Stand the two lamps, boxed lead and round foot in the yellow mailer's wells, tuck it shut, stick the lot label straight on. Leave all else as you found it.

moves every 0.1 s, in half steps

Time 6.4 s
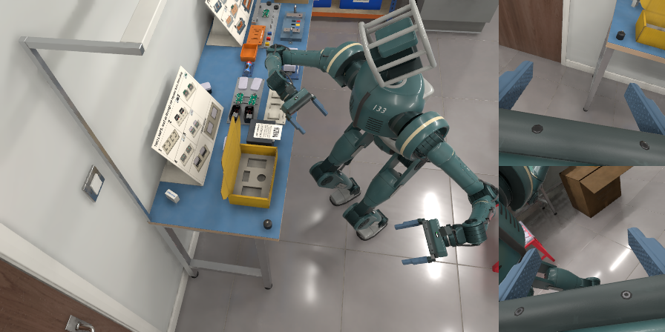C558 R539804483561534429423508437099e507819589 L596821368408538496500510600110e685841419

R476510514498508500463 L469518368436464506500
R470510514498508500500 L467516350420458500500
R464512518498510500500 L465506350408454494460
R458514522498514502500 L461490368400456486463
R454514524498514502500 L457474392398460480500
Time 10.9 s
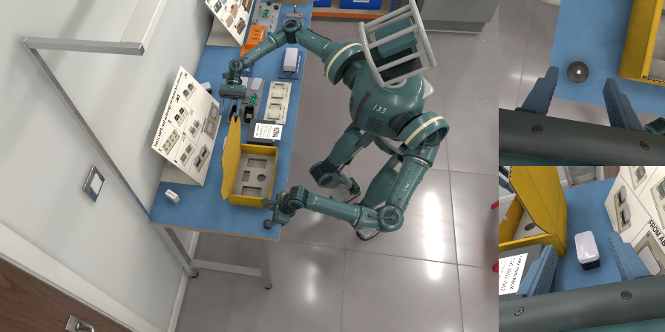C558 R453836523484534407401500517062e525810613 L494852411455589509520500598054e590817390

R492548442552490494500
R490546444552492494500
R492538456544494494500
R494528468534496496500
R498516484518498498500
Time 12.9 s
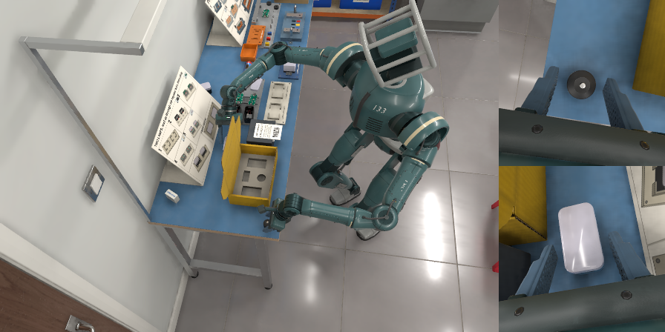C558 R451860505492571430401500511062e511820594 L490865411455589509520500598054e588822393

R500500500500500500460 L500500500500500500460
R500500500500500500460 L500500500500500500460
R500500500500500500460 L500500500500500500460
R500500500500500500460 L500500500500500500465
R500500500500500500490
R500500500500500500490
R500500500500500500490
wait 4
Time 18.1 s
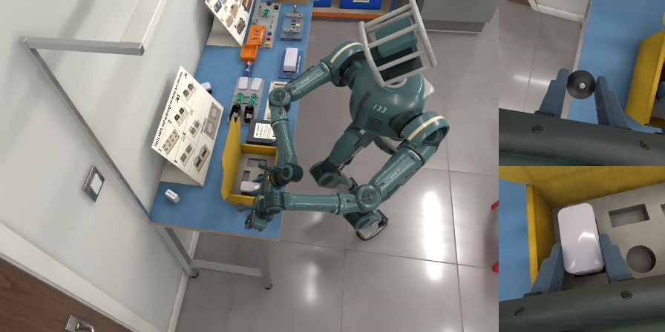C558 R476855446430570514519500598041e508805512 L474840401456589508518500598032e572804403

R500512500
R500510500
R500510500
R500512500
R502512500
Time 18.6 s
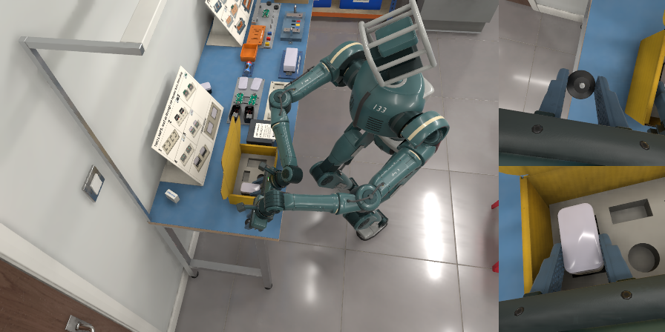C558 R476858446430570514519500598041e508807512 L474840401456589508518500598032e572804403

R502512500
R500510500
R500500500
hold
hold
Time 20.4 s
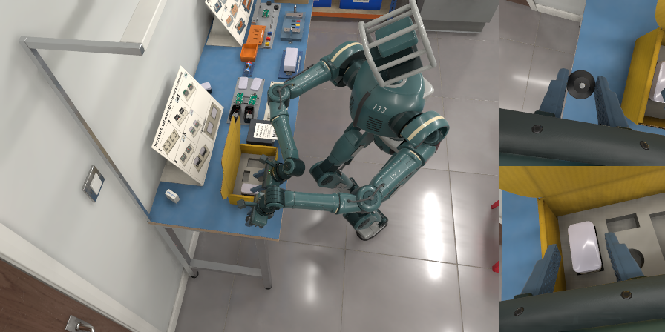C558 R478843447430571513518500598059e507800513 L475840406456589508518500598032e573805403

R516436576500494496500e464434570 L514502572
R511468610502492494500e458432602 L514502586
R509486626502492494500e463450620 L516502594
R511496628502492492500 L516504598
R509498630502490492500 L516504598
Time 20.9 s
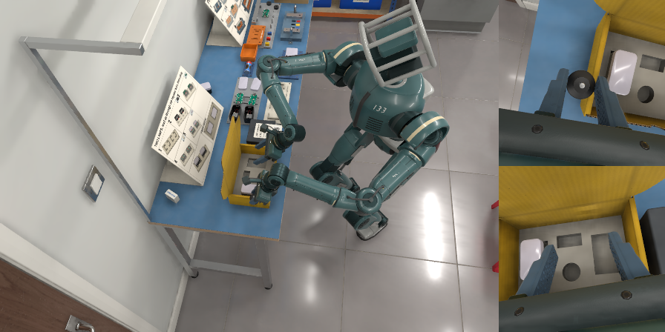C558 R482836475433574507510499599062e497787539 L479841429455589508518500598032e574808402

R509498630502490492500 L518502600
R511498630502490492500 L518502600
R511496628502490492500 L516504598
R509496628502490492500 L516510594
R503498628502490492500e553508654 L514520584
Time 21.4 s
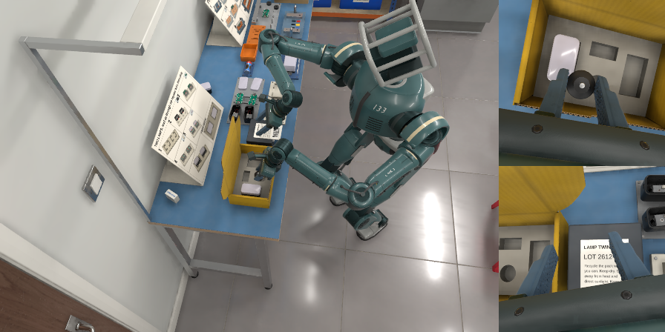C558 R484835509437577501500498600062e500788576 L483842454456589508518500598032e569810408

R495498626500490492500e573520654 L508532566
R477500622500490492500 L504546544
R457504618502490494500 L502554526
R439506608502490494500 L500554512
R426506600502490494500 L496546504
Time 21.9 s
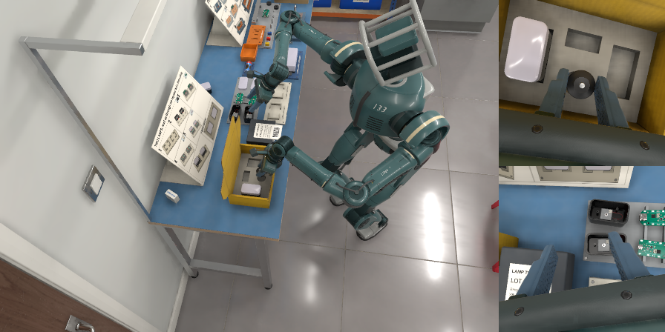C558 R474835539442581496490498600062e522795612 L484855463456589508518500598032e567815413

R418506596502490494500 L498532500
R414506594502490494500 L498514500
R414506592502490494500
R414506592500490494500e518510512
R414506594500490494500
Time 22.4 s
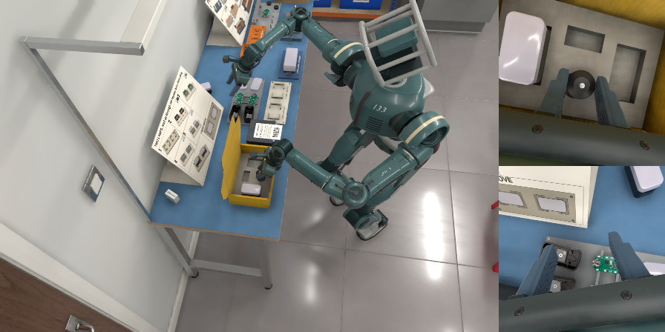C558 R451837564447585490481499598062e534798620 L484858463456589508518500598032e568817413

R414506594502488494500
R416506592502488494500
R416508590502490496500
R416516580502490496500
R418532564502492496500e448490460
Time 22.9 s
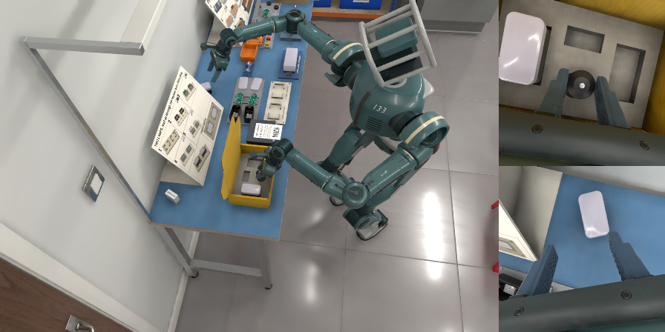C558 R429839587453587486471500596062e528798616 L484857463456589508518500598032e567817413

R432542536502494498500e450490460
R454544508e462494468 Le500496498
R476534494 Le500508500
hold
hold
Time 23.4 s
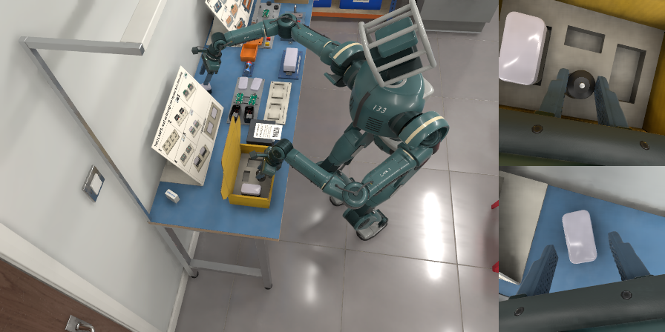C558 R420847590453587485470500595062e520797610 L484858463456589508518500598032e568818413

hold
hold
hold
L502502498
L504504496
L506506494
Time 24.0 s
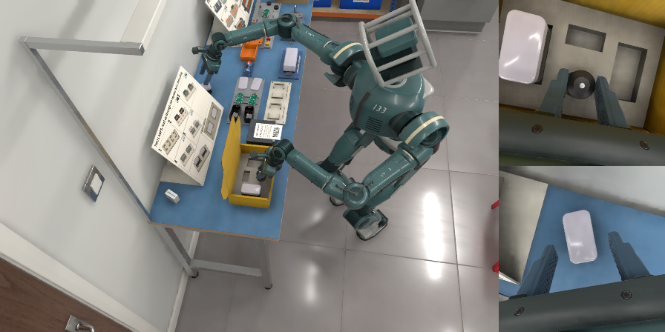C558 R420847589453587486470500595062e520797610 L484858463456589508518500598032e568818413

L504508494
L502510496
L502510498
L500510500
L500510500
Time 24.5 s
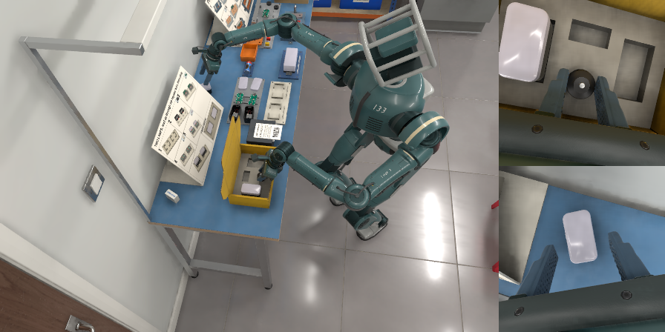C558 R421847589453587486470500595062e520797610 L485861462456589508518500598032e569819412

L500512502
L500512500
L500510500
L500506500
L500504500
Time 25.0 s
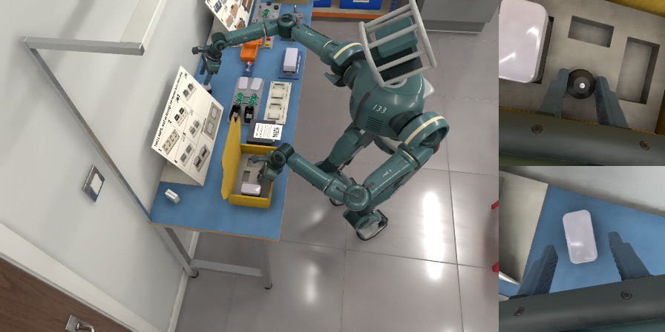C558 R420847589453587486470500595062e520797610 L485863462456589508518500598032e569821412

hold
hold
hold
L500500500500500500516
hold
hold
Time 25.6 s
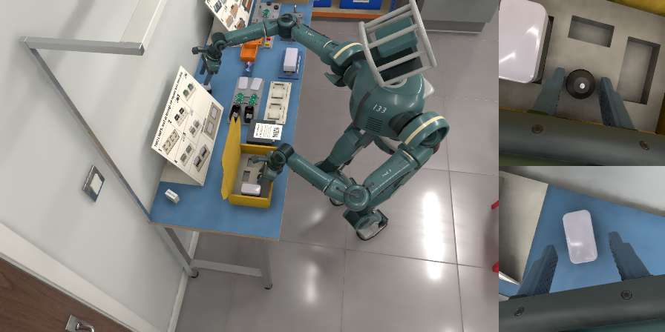C558 R420847589453587486470500595062e520797610 L485863462456589508518500598041e569821413

hold
R498506498 L500492500
R494524494500502500500 L502470500
R490542492 L504442498
R488552492500502498500 L508414496
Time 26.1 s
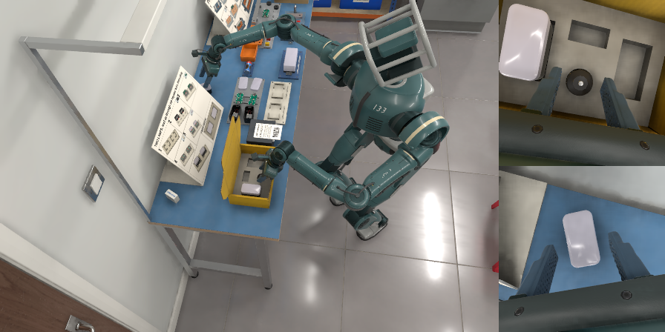C558 R420850589453587486470500596062e518797608 L485859462456589508518500598048e569818412

R488552492500502500500 L506400482502500504522
R490546494 L490410450504500516500
R492534496500500500460 L470430416506500528500
R494518498500500500460 L455452394506502538500
R498506498500500500460 L447466386506500540500
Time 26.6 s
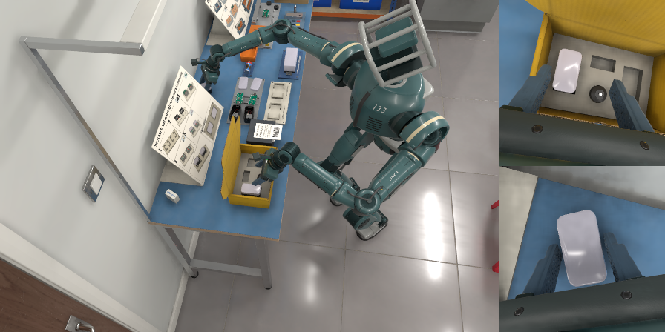C558 R417862587453587486471500596047e515800604 L481837447440579512519500598070e575812402

R500500500500500500460 L445472386506500542500
R500498500500500500490 L445470386508500542500
R500498500500500500490 L447470384508500542500
R500500500500500500490 L449468384508500542500
L451470390506500540500
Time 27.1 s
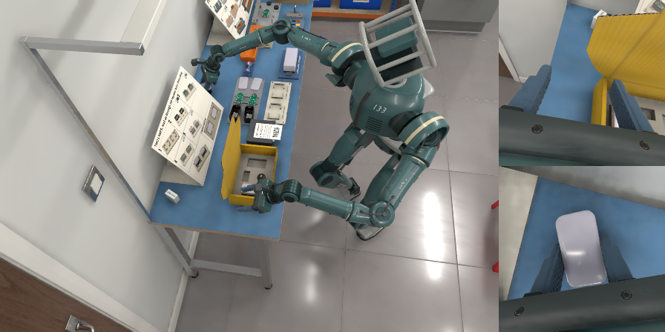C558 R417862587454588486471500596041e515800605 L467829417416551517519500598070e585818395

L458474400506498536500
L468480424504498528500
L478488450502498518500
L488494478502500510500
L496498494
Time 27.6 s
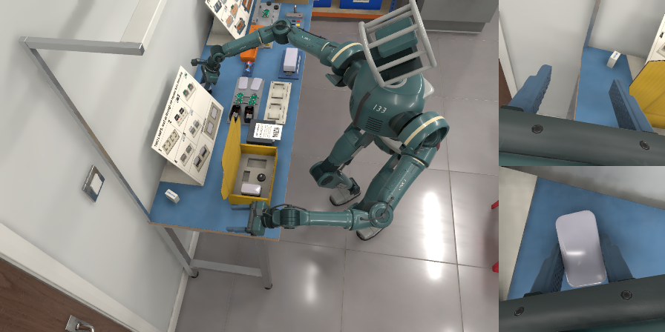C558 R417862587454588487471500596041e515800604 L459824399407531517518500598070e584821396

hold
hold
R500474500 L512502494500496498470
R500446498 L522506488500494496500
R512416492500502500500 L528508482500494494500
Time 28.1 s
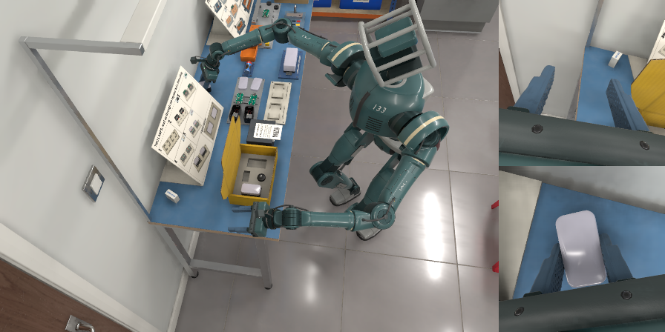C558 R417857587453587486471500596041e515798605 L461825398407532515516500599058e586821395

R528406482500504500500 L530510480502492494500
R558428464500508500500 L540512476502490492500
R586462444500510500500 L548516470502488490500
R602482434500510500500 L552516466502488490500
R606490432498510500500 L552516466502488490500
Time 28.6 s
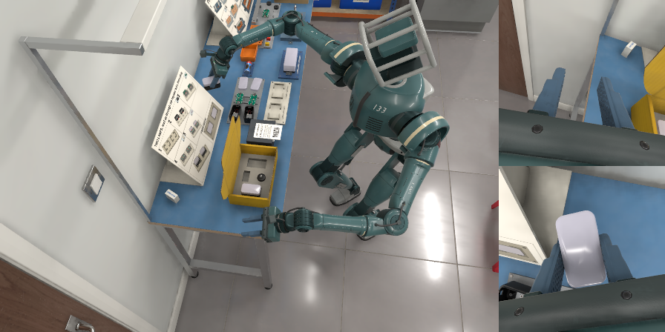C558 R433841576452587490478499598041e526797615 L472828391408539507507498600040e596821389

R608492431498512500500 L554516466500486490500
R608494431498512498500 L554516466500486490500
R608494431500510498500 L556516464502486490500
R606494432500510498500 L556516464502486490500
R608494431498512498500 L556518464502486490500
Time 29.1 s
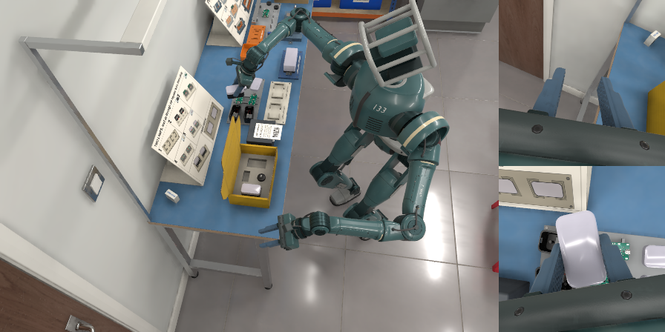C558 R461839559451587495488499599041e534799620 L487832381412547496494496600040e609821383

R606494432498512498500 L554518464502486490500
R606494428500510498500 L556518464502486488500
R600494424500510498500 L556516464502486488500
R582496410500512498500e418472438 L556516464502486490500e524498494
R560498394500514498500e394458404 L556518466502488490500e544484490
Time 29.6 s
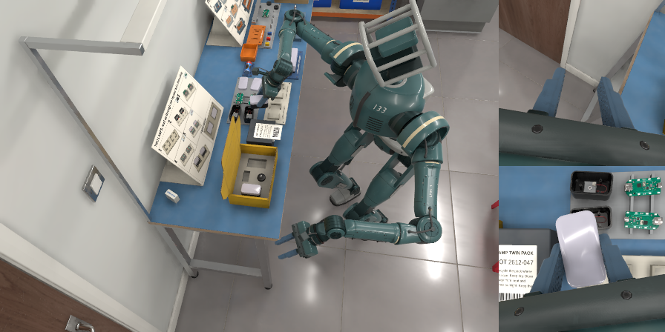C558 R485837542451587499498500600041e524796613 L500836373417555487482496598040e620821381

R525500384500514498500 L556518466502488490500e546480490
R501506380500512498500 L556516464502486490500
R483506378500512500500 L556516466502486490500
R477506376500512500500 L556518464500486488500
R475504378498510500500 L556516466500486490500
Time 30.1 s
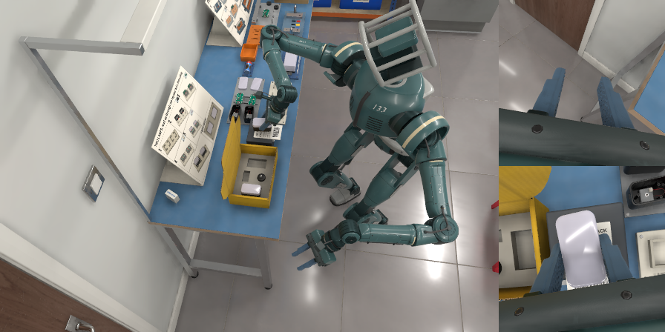C558 R488838511452587506510499600041e500787578 L515841364425562478470497595040e632817379

R473506380498510500500 L554516468502488490500
R473514386498510502500e483498380 L552516468502488490500
R476528398498508502500 L550514470502488490500
R482550432498506502500 L540510476502490492500
R488570468 L530508482500492494500
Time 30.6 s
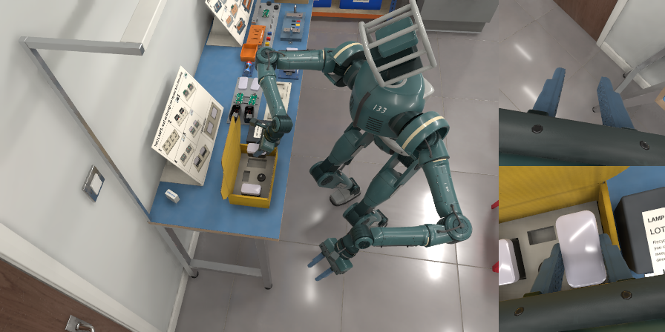C558 R481844481452587510520500598041e496789549 L530845355434569470458499591040e640814379

R492572492 L524508486500494496500
R496556500 L522506486500494496500
R500530502 L514502492
hold
L500500500
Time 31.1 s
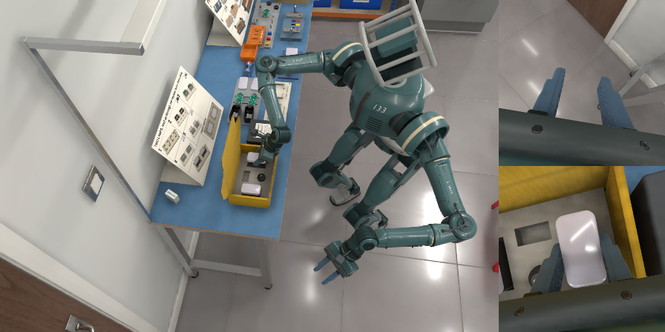C558 R480855480452587510520500598041e496795547 L534846353437571468455500589040e643813379

R500500500
hold
R498500498
R498500498
R498504498
R500510500
R500512500
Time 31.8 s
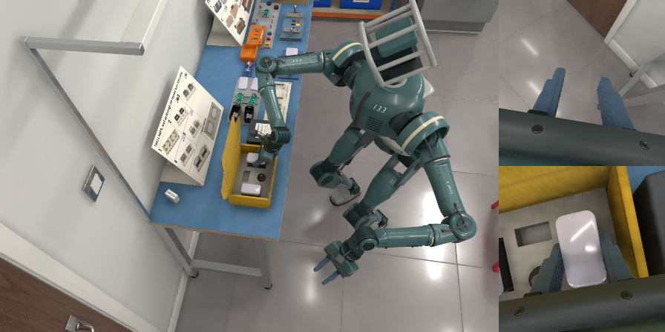C558 R480856480452587510520500598041e496796547 L534846353437571468455500589040e643813379

R500512500
R500512500
R500512500
R500512500
R500512500
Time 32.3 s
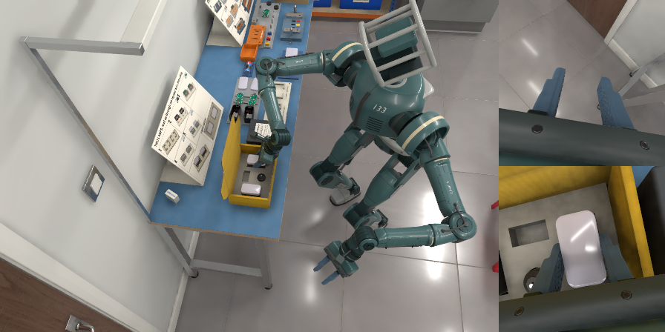C558 R480860480452587510520500598041e496797547 L534846353437571468455500589040e643813379

R500508500
hold
R500500500
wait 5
R500500500500500500515
hold
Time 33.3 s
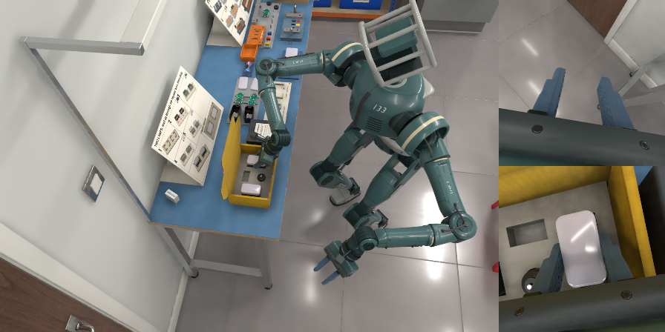C558 R480860480452587510520500598045e496798547 L534846353437571468455500589040e643813379

hold
hold
R500490500
R500466500
R504436498
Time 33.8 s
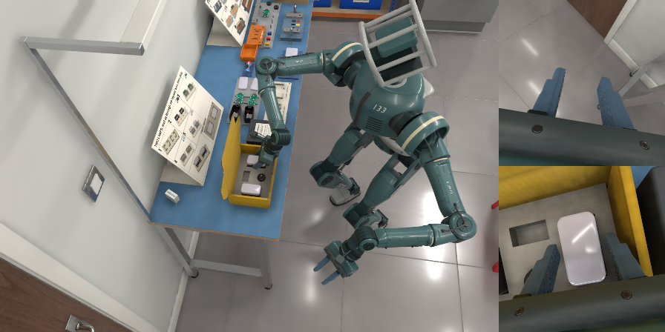C558 R480857480452587510520500598056e496796547 L534846353437571468455500589040e643813379

R510410498500498500500
R512398498500488502484
R510400502498470502500
R506412504496454502500
R500428506496444504500
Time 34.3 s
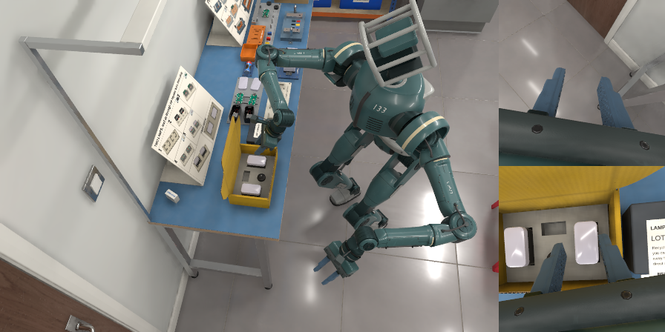C558 R482833480450587498500502600040e496785554 L534846353437571468455500589040e643813379

R498442506496440504500
R500446506496440504500
R502446506496440504500e514490572
R502446506496440504500e516494568
R502446508496438502500e518500564
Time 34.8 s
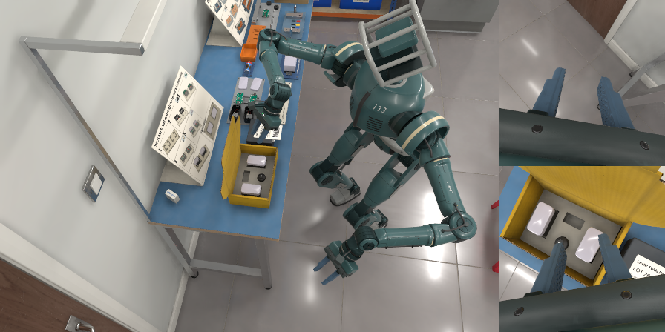C558 R483818482455584468448505585040e499783573 L534846353437571468455500589040e643813379

R502446508496438502500
R502446508494440504500
R504446508494440504500
R504446510496440504500
R506446510496440504500
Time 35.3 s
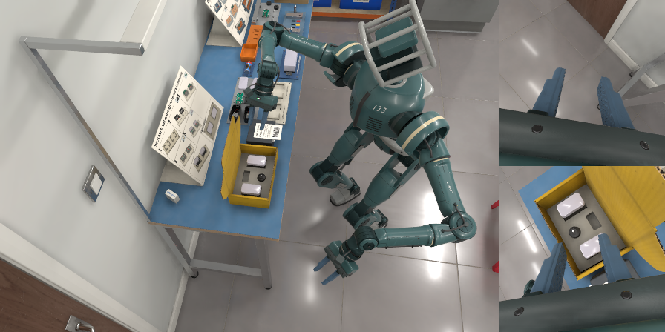C558 R484803484477580445411505545040e503784584 L534846353437571468455500589040e643813379

R506446512496438504500
R506446512496438504500
R506446512496440504500
R508448514496440504500
R508450514496442502500
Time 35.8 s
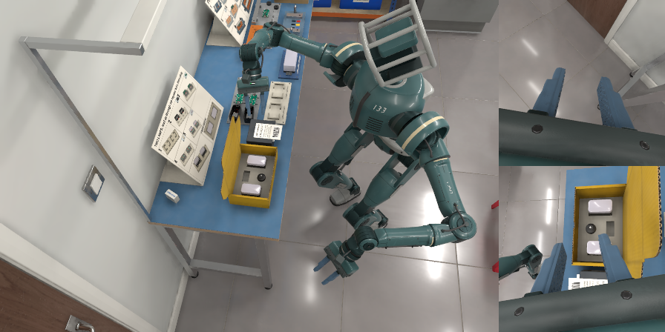C558 R486789488507578437400502491040e503785583 L534846353437571468455500589040e643813379

R506458512496452502500
R504470508496466502500e496490484
R502486504498484502500
hold
hold
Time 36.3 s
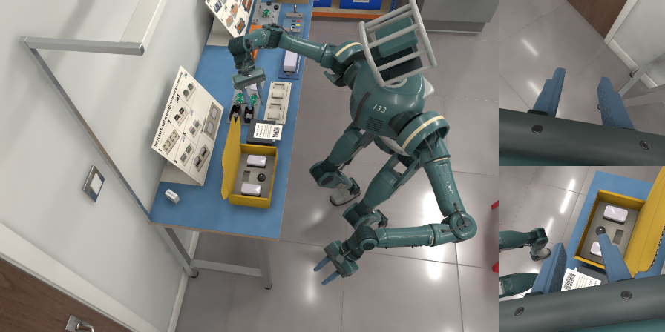C558 R487782490522576439406500466040e501783579 L534846353437571468455500589040e643813379

R500500500500500500500
B500501499
B501502497
B502505493
B502509488
B503513483
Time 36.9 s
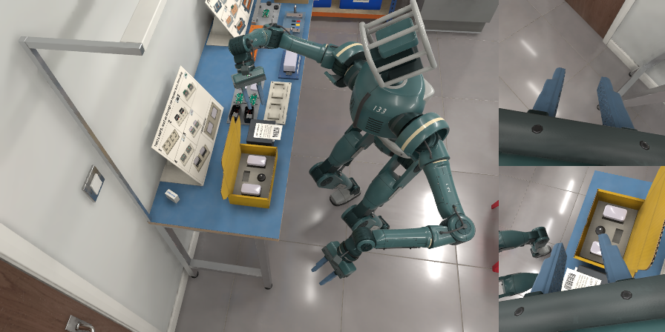C558 R487782490521576439405500467040e503783579 L531846352437571469456500590040e641813376

B504515479
B506518476
B507521472
B507524468
B508526465
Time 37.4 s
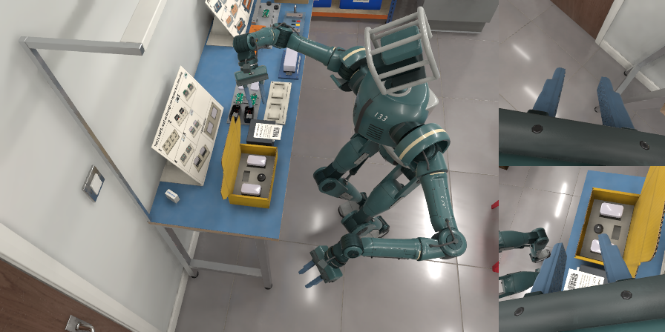C558 R488782492515576437403500476040e512783579 L519846350434571475465500594040e630813364

B509528461
B509530458
B510532456
B511534454
B512536451
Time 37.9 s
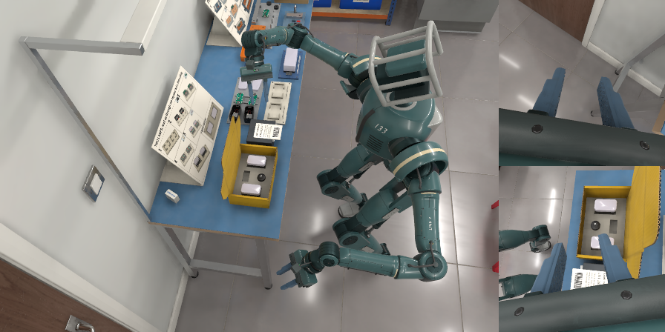C558 R490782495505576435400500492040e527783577 L499846350431571486480500598040e611813346

B512537449
B512538447
B512539446
B513540445
B513540445
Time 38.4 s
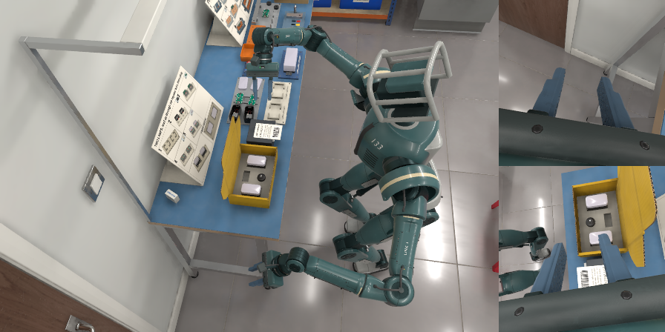C558 R493782498492576436401500511040e545783571 L474846354429571499499500600040e583813329

B513540445
B513540445
B513540446
B513540446
B513539447
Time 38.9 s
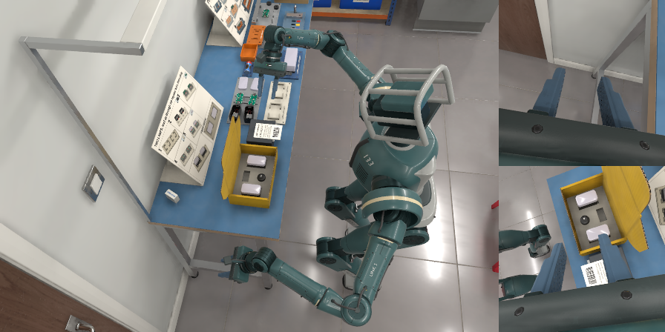C558 R496782500481576438404500529040e562783561 L451846362430571512517500599040e551813317

B512537449
B511535451
B511534453
B510533455
B510531458
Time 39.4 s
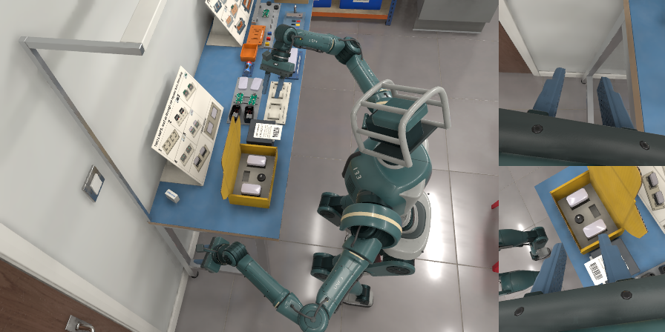C558 R500782502469576443412500547040e576783550 L428846375434571525536500593040e521813312

B509528461
B508526465
B507524468
B506521472
B505518475
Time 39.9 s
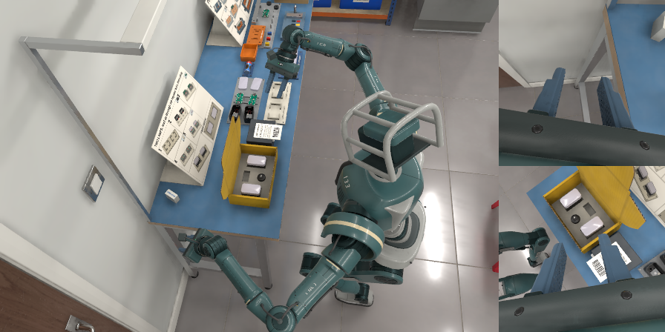C558 R502782502462576447419500558040e584783541 L416846386438571534548500588040e499813311

B504515479
B504512483
B503509488
B502506492
hold
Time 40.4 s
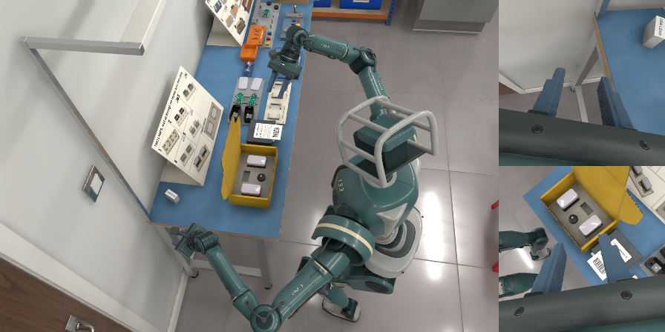C558 R503782503459576450422500562040e587783536 L410846391440571537553500585040e489813312

hold
hold
E505500
E526500
E558500
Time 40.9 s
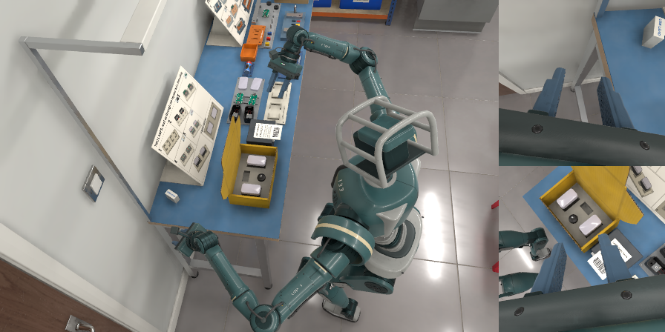C558 R503782503459576450422500563040e587783536 L410846391440571537553500585040e489813312

E591500
E613500
E616500
E600500
E567500
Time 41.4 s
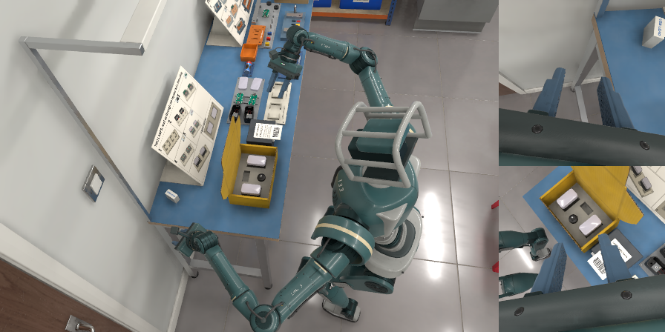C558 R503782503459576450422500563040e587783536 L410846391440571537553500585040e489813312

hold
hold
hold
hold
hold
hold
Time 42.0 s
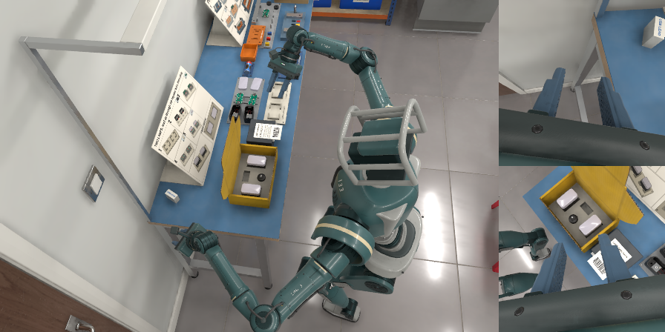C558 R503782503459576450422500563040e587783536 L410846391440571537553500585040e489813312

L498498522500502500508
L494494547
L492492576500504500500
L491490595500504500500
L489490609500506500500
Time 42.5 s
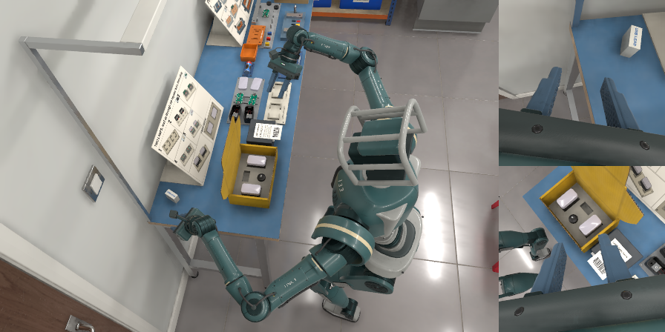C558 R503782503459576450422500563040e587783536 L408844408441571539555500583048e482817323

L489488613500506500500
L489488613500506500500
L487490609500506500500
L478510596
L471530577501502502500
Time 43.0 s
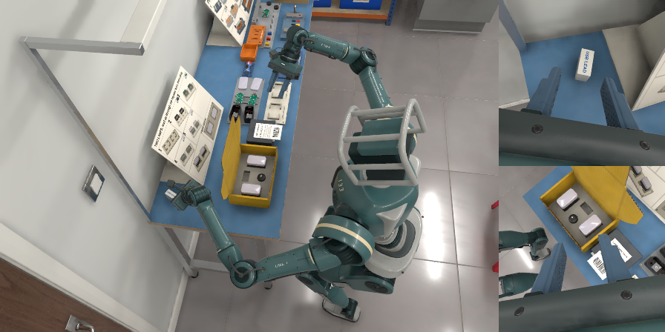C558 R503782503459576450422500563040e587783536 L404844436443571542559500581048e474819349

L473540548501502502500
L479536525
L488522507
hold
hold
hold
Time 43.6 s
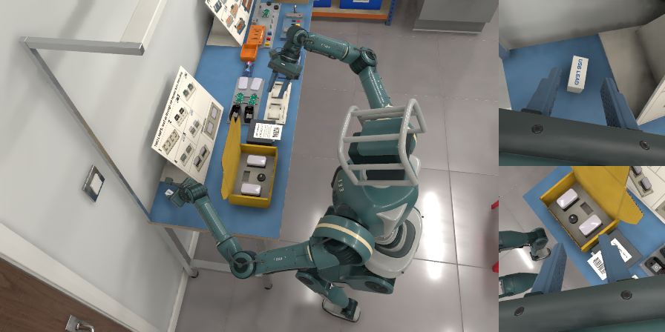C558 R503782503459576450422500563040e587783536 L400850441443571542560500580048e473821357

L493520503
L486542507
L483558511
L483556513
L486550509
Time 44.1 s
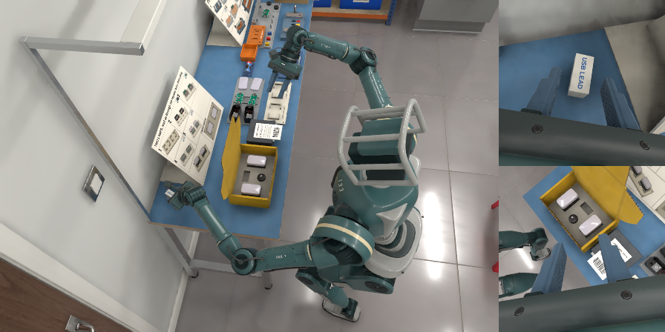C558 R503782503459576450422500563040e587783536 L397860443443571542560500580048e474825361

L492540507
L495524504
hold
hold
L499500498500500500460
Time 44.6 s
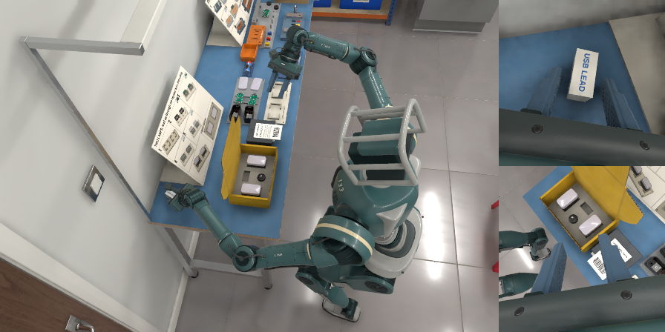C558 R503782503459576450422500563040e587783536 L396865444443570542560500580048e475826363

L499500498500500500460
L500500500500500500460
L500498500500500500467
hold
L500500500
